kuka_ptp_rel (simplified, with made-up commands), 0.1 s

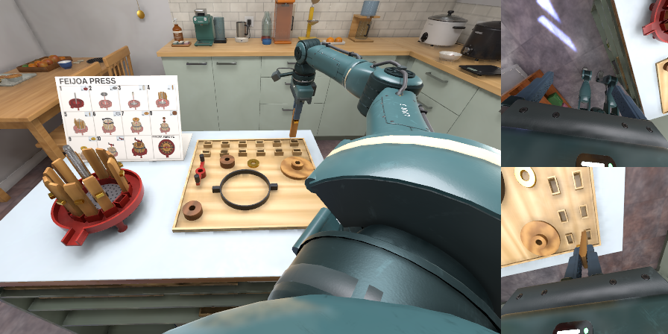R joints 88 77 -85 49 86 -87 -72, 408 -701 155, 7 -8 -99, 69 -72 10, 11. L joints 133 48 -109 103 -60 98 -128, 412 225 341, 0 0 -100, 0 -100 0, 110. Torso joints 377. Base. Head -50 41. Camera 84 -65 513, 49 -58 -66, -76 -65 0

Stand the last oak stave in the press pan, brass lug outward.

R: PTP_REL {A1 0.33, A2 0.65, A3 0.85, A4 5.47, A5 -0.25, A6 -1.50, A7 1.70}
R: GRIP(6.3)
